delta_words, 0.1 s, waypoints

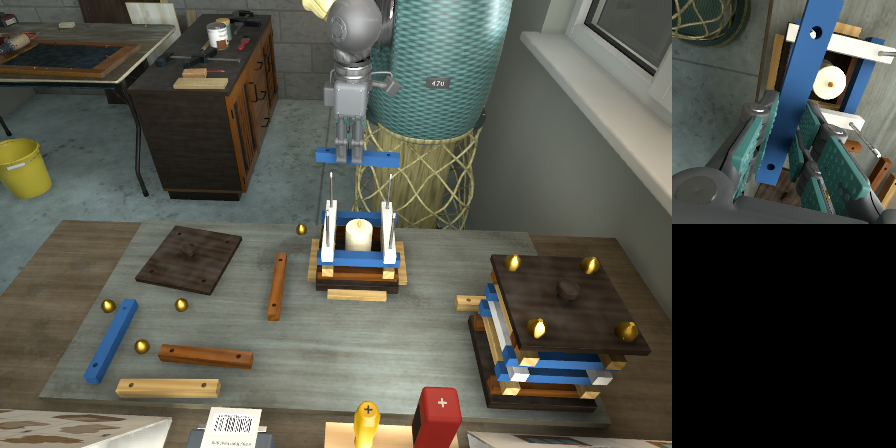R 29 430 696, 0 100 0, -13 0 -99, 21. Base. Camera 1514, 0 67 74, 100 0 0

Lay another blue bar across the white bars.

R right 9 down 12 away 6 ccw 4 close 21 B500500500
